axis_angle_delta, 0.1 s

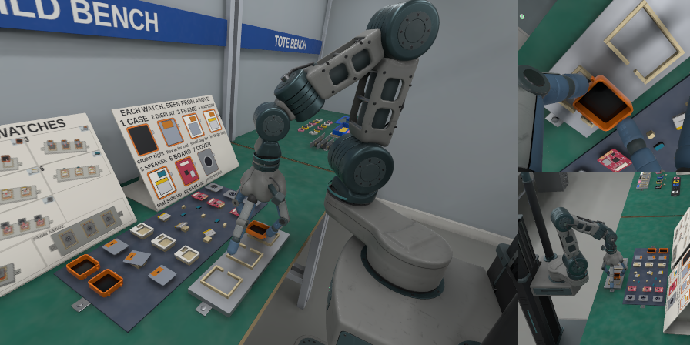R 377 22 857, 1 0 -100, 100 -3 1, 48, tips 0 -33 158, 114 0 147, 0 33 158, -117 0 144. Base. Camera 160 519 1253, 38 -82 -42, -88 -46 9

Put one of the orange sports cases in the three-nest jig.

position: -0.7 -1.8 -0.6; rotation: -0.15 0.98 0.11 0.3; gripper: 3.3; thumb: 0.0 0.3 -0.1; index: 0.0 0.0 -0.1; middle: 0.0 -0.4 -0.1; ring: 0.0 0.0 -0.1
base: 0.0 0.0 0.0
